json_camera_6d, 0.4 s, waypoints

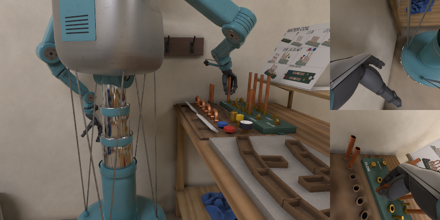R 329 -93 1203, -4 98 20, 80 -9 59, 7, tips 16 36 124, 21 58 125, 4 57 125. L -397 148 1243, -28 94 -22, -44 -32 -84, 96, tips 15 12 123, 21 -106 124, 4 -106 125. Base. Camera 1078, 0 -97 -25
{"right": {"position": [0.329, -0.093, 1.203], "rotation": [-0.599, -0.181, 0.780, 0.800, -0.089, 0.594], "gripper": 0.007, "thumb": [0.016, 0.036, 0.124], "index": [0.021, 0.058, 0.125], "middle": [0.004, 0.057, 0.125]}, "left": {"position": [-0.397, 0.148, 1.243], "rotation": [0.854, 0.134, -0.503, -0.442, -0.325, -0.836], "gripper": 0.096, "thumb": [0.015, 0.012, 0.123], "index": [0.021, -0.106, 0.124], "middle": [0.004, -0.106, 0.125]}, "base": [0.000, 0.000, 0.000]}

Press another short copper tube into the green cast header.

{"right": {"position": [0.380, -0.066, 1.135], "rotation": [-0.592, -0.182, 0.785, 0.805, -0.088, 0.587], "gripper": 0.000, "thumb": [0.015, 0.042, 0.122], "index": [0.021, 0.054, 0.123], "middle": [0.004, 0.054, 0.123]}, "left": {"position": [-0.397, 0.149, 1.243], "rotation": [0.854, 0.135, -0.502, -0.441, -0.323, -0.837], "gripper": 0.096, "thumb": [0.015, 0.012, 0.123], "index": [0.021, -0.106, 0.124], "middle": [0.004, -0.106, 0.125]}, "base": [0.000, 0.000, 0.000]}
